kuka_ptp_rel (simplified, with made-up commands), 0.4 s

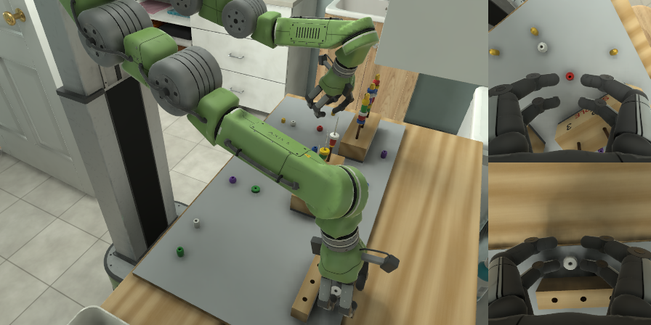R joints 8 43 20 17 161 76 -118, 714 -281 21, 25 -1 -97, -3 -100 0, 28, tips 18 -22 130, 18 22 131, -18 22 130, -18 -22 131. L joints -3 -1 68 31 112 146 -3, 495 217 89, -24 16 -96, 58 82 0, 26, tips 18 21 131, 18 -21 130, -18 -21 131, -18 20 130. Torso joints 792. Base. Camera 713 -689 649, -36 68 -64, 88 47 0

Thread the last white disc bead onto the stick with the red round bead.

R: PTP_REL {A1 0.02, A2 2.17, A3 -3.37, A4 -0.54, A5 0.77, A6 -2.11, A7 0.63}
R: GRIP(28.2)
L: PTP_REL {A1 -0.02, A2 0.22, A3 -0.19, A4 -0.09, A5 0.03, A6 -0.04, A7 0.06}
L: GRIP(25.7)
